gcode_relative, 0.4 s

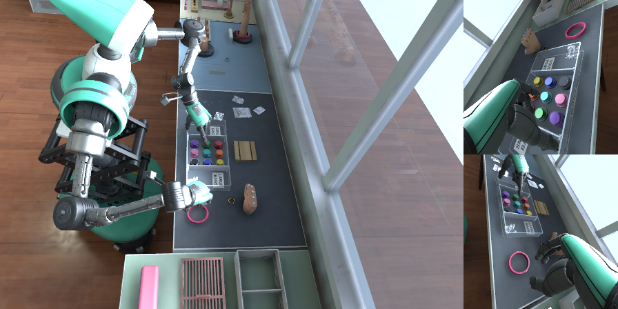R 401 -417 916, 0 0 -100, 59 81 0, 30, tips 16 24 124, 23 69 125, 6 70 125, -10 40 66, -21 39 60. L 394 -57 834, 1 0 -100, -73 68 -1, 64, tips 15 6 125, 15 -103 125, 6 -43 74, -10 -40 66, -22 -39 60. Base. Camera 398 -930 1827, 11 62 -78, 99 0 14

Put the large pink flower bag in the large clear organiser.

T1 G91 G1 X0.0 Y0.0 Z0.0 A0.0 B0.0 C0.0 S30.7
T2 G91 G1 X-2.6 Y17.3 Z0.7 A0.2 B0.0 C-14.9 S37.5
T2 M100 (thumb) 0.5 -12.2 -14.2
T2 M100 (index) 0.1 14.9 -12.1
